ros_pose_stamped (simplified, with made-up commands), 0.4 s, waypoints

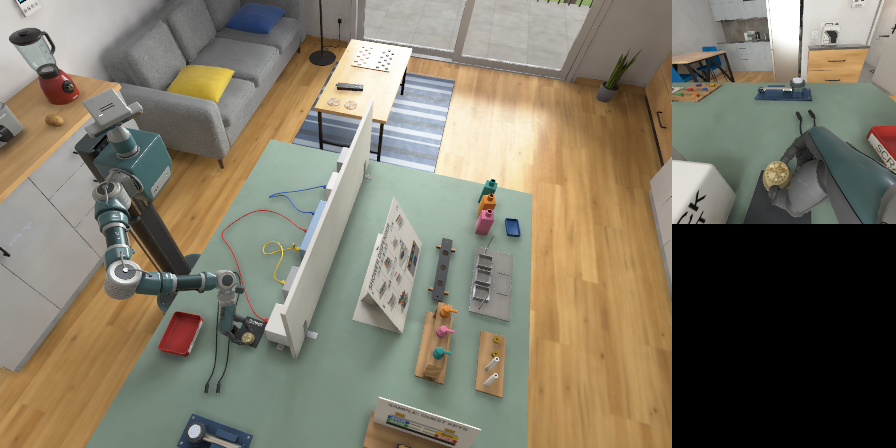R 611 -405 889, 61 -12 -78, -19 -98 0, 20, tips 15 21 124, 15 67 125, 7 44 64, -10 41 57, -22 41 52. Base. Camera 1089 -829 2289, -17 57 -80, 96 28 -1
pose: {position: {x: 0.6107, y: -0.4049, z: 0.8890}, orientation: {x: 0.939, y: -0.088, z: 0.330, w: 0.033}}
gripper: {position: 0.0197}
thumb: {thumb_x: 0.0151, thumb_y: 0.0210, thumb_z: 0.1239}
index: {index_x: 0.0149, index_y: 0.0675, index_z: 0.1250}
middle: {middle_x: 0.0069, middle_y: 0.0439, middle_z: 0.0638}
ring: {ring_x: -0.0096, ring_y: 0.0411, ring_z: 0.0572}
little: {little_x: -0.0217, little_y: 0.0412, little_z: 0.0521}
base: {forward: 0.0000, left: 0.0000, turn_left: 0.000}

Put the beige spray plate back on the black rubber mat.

pose: {position: {x: 0.6046, y: -0.3849, z: 0.8727}, orientation: {x: 0.940, y: -0.088, z: 0.329, w: 0.033}}
gripper: {position: 0.0046}
thumb: {thumb_x: 0.0160, thumb_y: 0.0300, thumb_z: 0.1226}
index: {index_x: 0.0160, index_y: 0.0591, index_z: 0.1230}
middle: {middle_x: 0.0069, middle_y: 0.0447, middle_z: 0.0630}
ring: {ring_x: -0.0106, ring_y: 0.0435, ring_z: 0.0554}
little: {little_x: -0.0216, little_y: 0.0418, little_z: 0.0511}
